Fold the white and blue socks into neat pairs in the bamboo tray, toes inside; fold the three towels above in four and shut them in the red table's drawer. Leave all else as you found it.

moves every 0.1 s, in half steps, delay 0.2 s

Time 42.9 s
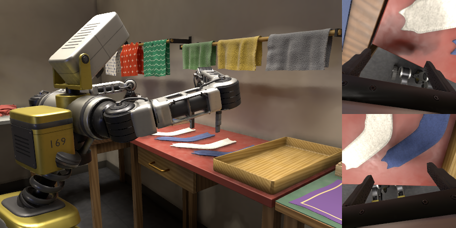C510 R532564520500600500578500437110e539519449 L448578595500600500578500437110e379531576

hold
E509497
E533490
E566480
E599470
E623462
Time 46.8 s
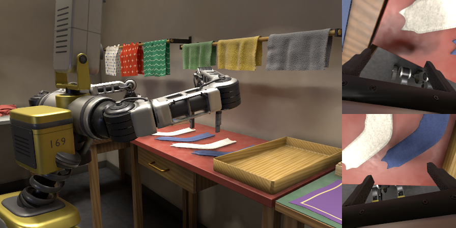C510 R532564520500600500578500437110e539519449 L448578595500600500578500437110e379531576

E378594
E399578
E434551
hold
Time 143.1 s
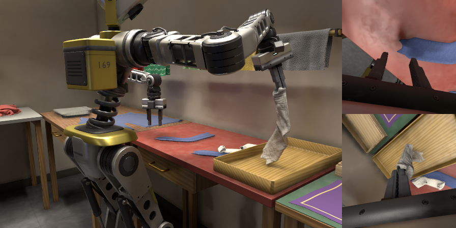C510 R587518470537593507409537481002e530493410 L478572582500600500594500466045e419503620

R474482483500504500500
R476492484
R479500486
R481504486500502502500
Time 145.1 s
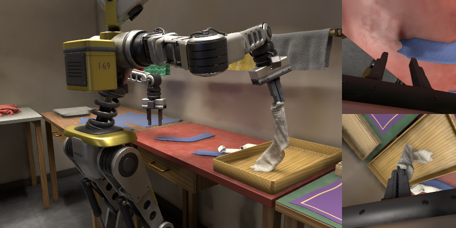C510 R586530465537593507409537481002e521493406 L478572582500600500594500466045e419503621

R527528507500496500500
R527530507500496500500
R527528507500496498500
R529528509500496498500
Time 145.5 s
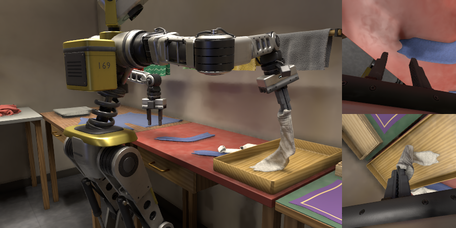C510 R593537466536593508410537478002e526492408 L478572582500600500594500466045e419503621

R527528509500496500500
R529528507500496500500
R525528507500496500500
R516518504
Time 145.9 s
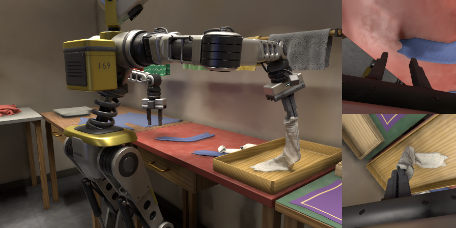C510 R598543468536593509410537476002e529491410 L478572582500600500594500466045e419503621

hold
hold
R500498500
hold
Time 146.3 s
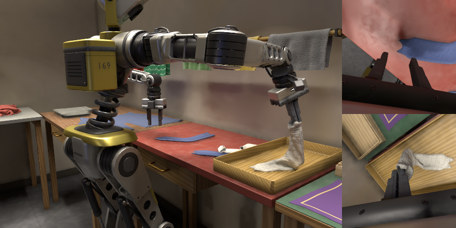C510 R601546469536593510411537474002e532490411 L478572582500600500594500466045e419503621

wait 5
R509510507500492500500
R517518514500486502500
R521522516500482502500
R518522518500482502500
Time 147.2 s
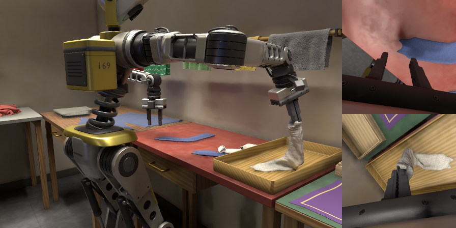C510 R602547470536593511412537471002e534490412 L478572582500600500594500466045e419503621

R519522516500484502500
R519522516498484502500
R520522518500482500500
R521522516500482500500
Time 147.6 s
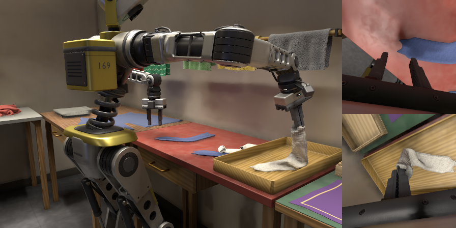C510 R607552473532594515415535460002e538488416 L478572582500600500594500466045e419503621

R519522516500484502500
R518520518498484502500
R514520521498482502500
R510520525498482502500
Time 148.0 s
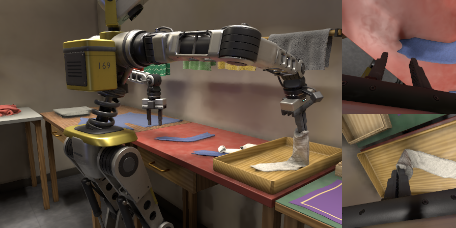C510 R611556477529594518421534450002e544487420 L478572582500600500594500466045e419503621

R507520529498484504500
R507522529496484504500
R507520529496482504500
R507520527498482504500
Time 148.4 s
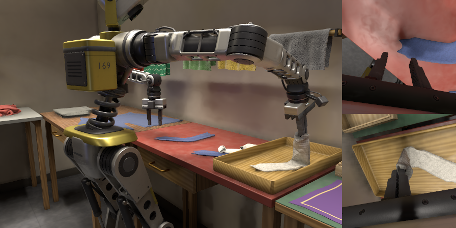C510 R613561482525595520427532440002e549486426 L478572582500600500594500466045e419503621

R507520529498482504500
R507520529496482502500
R505520529496482502500
R505520527498484504500
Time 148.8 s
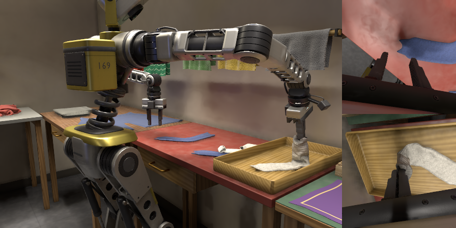C510 R615565489519596520435528429002e554486434 L478572582500600500594500466045e419503621

R507520527498484504500
R507520527496484504500e522498540
R509520527496486502500e518498540
R509518527496492502500e520502542
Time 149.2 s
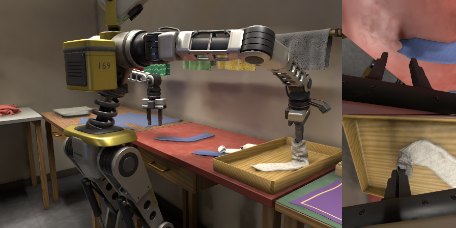C510 R616570494514597520444525421002e559487442 L478572582500600500594500466045e419503621

R506522523496494504500
R508520523496494502500
R508520523496494502500
R508520525496494502500
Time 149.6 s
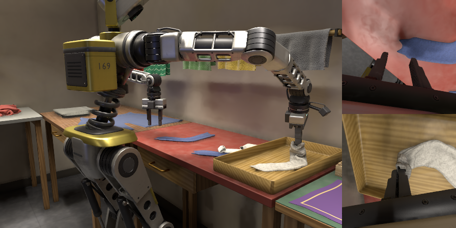C510 R618574500511598518448521417002e562488450 L478572582500600500594500466045e419503621

R508520523496492502500
R508520523496494502500
R508520523496494502500
R508522525496494502500
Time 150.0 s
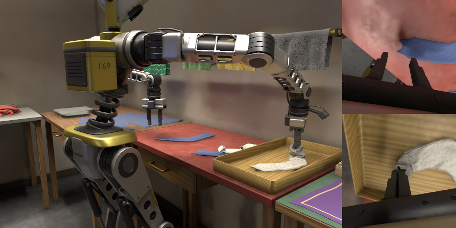C510 R619578505509598515452518414002e564490458 L478572582500600500594500466045e419503621

R510520523496494502500
R508518521498494502500
R505512515498496502500
hold
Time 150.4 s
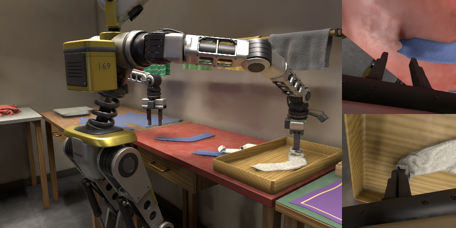C510 R621583510507599513456515412002e565495467 L478572582500600500594500466045e419503621

R500500500
hold
hold
R504506502494498503500
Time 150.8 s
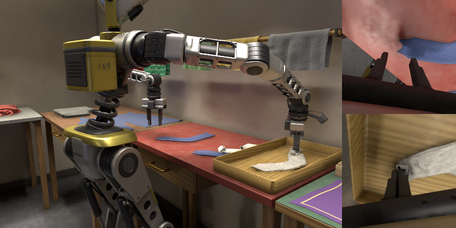C510 R621584511506599512457514411002e565495469 L478572582500600500594500466045e419503621

R505512507487496507511
R503510512489496505500
R503504510496498502515
R505500509
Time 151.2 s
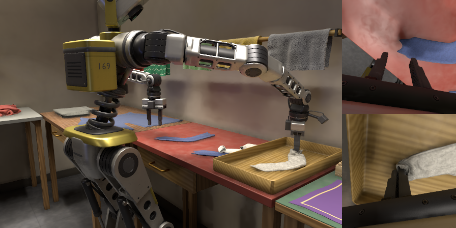C510 R622585512503600507458508410013e565498476 L478572582500600500594500466045e419503621

R507500511
R507500515
R506500517
R508500517
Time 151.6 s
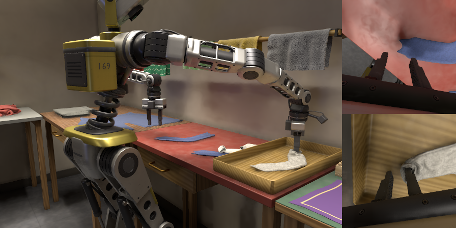C510 R623585514503600506458507409026e564500480 L478572582500600500594500466045e419503621

R508500517
R508500517
R508496517500502500503
R503480508502504498500
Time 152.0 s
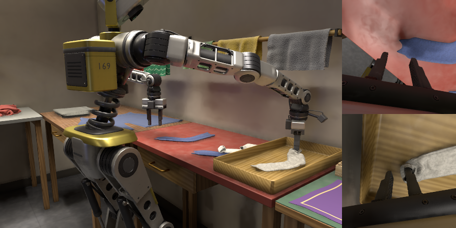C510 R625585518503600506458507409026e563504487 L478572582500600500594500466045e419503621

R500462500506506497500
R499448492509510495500
R496450496509510495500
R498468498
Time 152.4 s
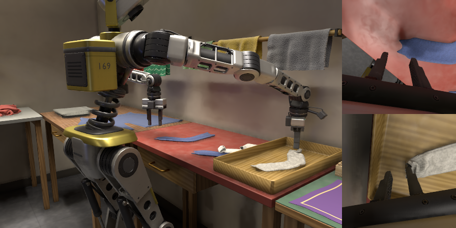C510 R626581519504600508456509411029e564499484 L478572582500600500594500466045e419503621

R500488500
hold
hold
R466492503498508502503
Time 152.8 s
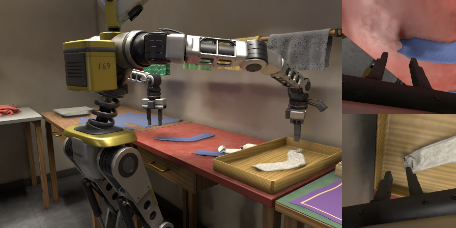C510 R625574519507599512452514413029e566493475 L478572582500600500594500466045e419503621

R431484505496518504505
R415480508496520504500
R415480508496520504500
R417482508495520506500
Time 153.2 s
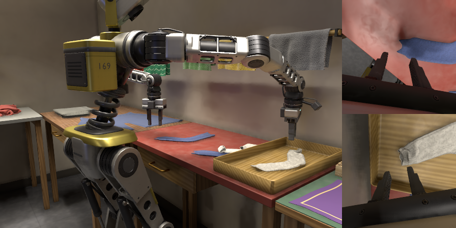C510 R616572520506599509445511417034e566486467 L478572582500600500594500466045e419503621

R417482508495522506503
R418492512495520506500
R422502514495518506500
R424508517495520506500
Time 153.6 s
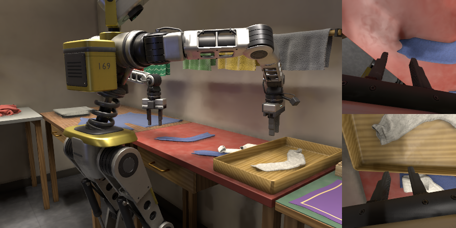C510 R598568522505600505433507426037e565482461 L478572582500600500594500466045e419503621

R422508516495520506500e502514502
R422508516495518506500
R428508513495518506500
R455506510
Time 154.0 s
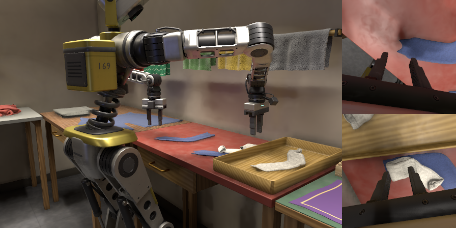C510 R581570525502600501423502436037e565483461 L478572582500600500594500466045e419503621

hold
hold
hold
R503520494500490500500
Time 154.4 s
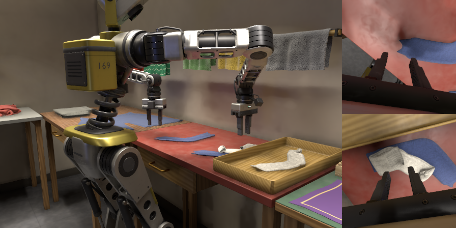C510 R574571527500600500419500441037e565483463 L478572582500600500594500466045e419503621

R505542486500478500500
R506554482500472500500
R508550485500474500500
R505538490500482500500
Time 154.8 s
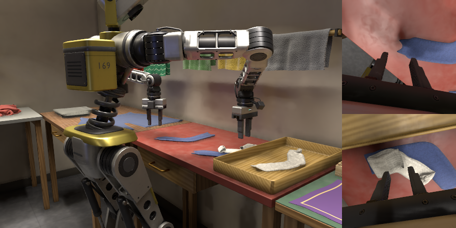C510 R574576525500600500426500433037e565486463 L478572582500600500594500466045e419503621

R502526496
R500520500
R500518500500502500495
R500512502
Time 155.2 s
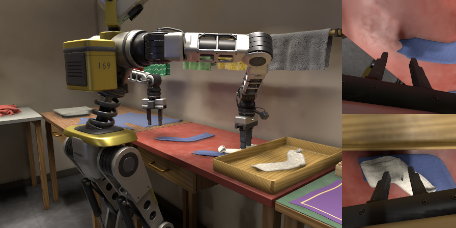C510 R575584523500600500434500425037e565489464 L478572582500600500594500466045e419503621

R502504502500500500490
R504500502
R504500502500500500494
R502500504
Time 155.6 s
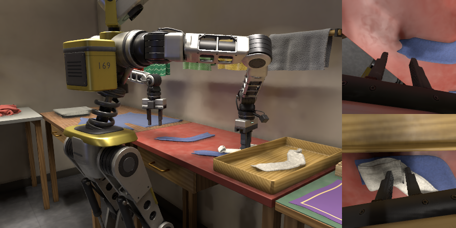C510 R575586523500600500433500426025e565490465 L478572582500600500594500466045e419503621

R502500504500500500494
R502500502
R502500502500500500495
R502500502
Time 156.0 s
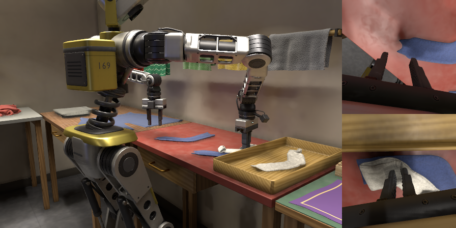C510 R576586524500600500433500426013e566490466 L478572582500600500594500466045e419503621

R504500502500500500495
R504500502
R504500502
R502500502
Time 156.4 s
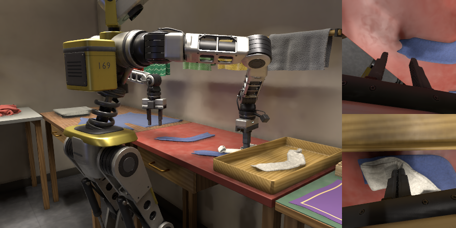C510 R576586524500600500433499426002e566490466 L478572582500600500594500466045e419503621

hold
hold
R502484502
R504468504
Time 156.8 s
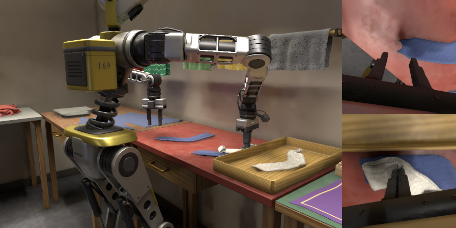C510 R577586525500600499433499426002e566490467 L478572582500600500594500466045e419503621

R505462507
R505462507e501478494
R507452511504502496500e501476490
R511440515507504495500e498474484
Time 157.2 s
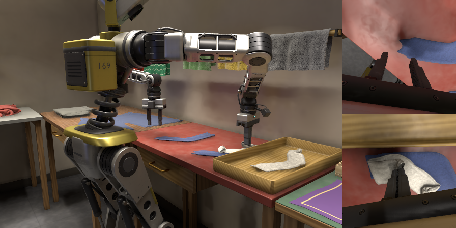C510 R578579526500600500433500426002e566487465 L478572582500600500594500466045e419503621

R511436515507504495500
R511442513505504494500
R507464509
R504486504502502498500
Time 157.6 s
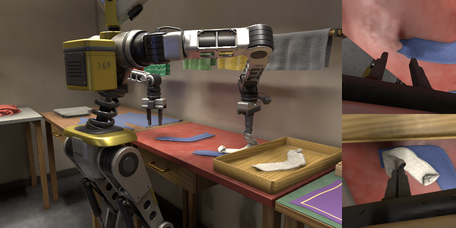C510 R580566529504600504431506428002e565482462 L478572582500600500594500466045e419503621

hold
hold
hold
R496480500502502496500
R492458501505504494500
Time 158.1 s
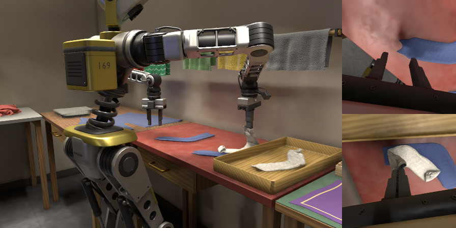C510 R580564530505600505431507428002e565481462 L478572582500600500594500466045e419503621

R492446503507506493500
R492448501507506493500
R492448501507506495500
R492448501507506495500
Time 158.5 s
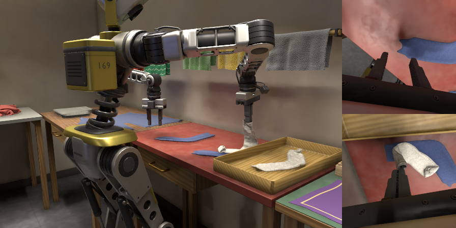C510 R579556530509599508429513431002e564479456 L478572582500600500594500466045e419503621

R492448501507506493500
R492446501507506493500
R486440499505506492500
R482434494505508492500e492482483
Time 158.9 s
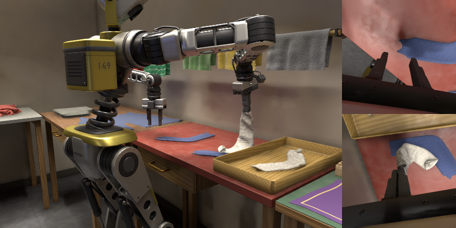C510 R577544530515598513427520435002e562477452 L478572582500600500594500466045e419503621

R481432492505508492500e490480479
R481432490505506494500
R481432492505506494500
R481430492507506493500
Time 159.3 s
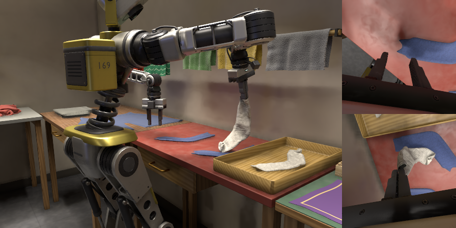C510 R573530529521597516425526439002e560473447 L478572582500600500594500466045e419503621

R481430492507506493500
R481430492505508492500
R481432492505508492500
R483436490505506492500
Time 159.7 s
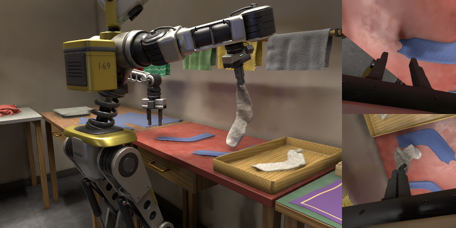C510 R569515527527594519424533444002e559471445 L478572582500600500594500466045e419503621

R494458475502508496500
R508482459500510500500
R515494451500510500500
R515496449500510500500
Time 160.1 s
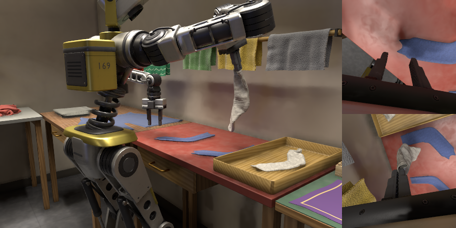C510 R567504523532593520422537450002e557471441 L478572582500600500594500466045e419503621

R513496451500510500500
R515496451500510500500
R515496451500510500500
R515496449500512500500
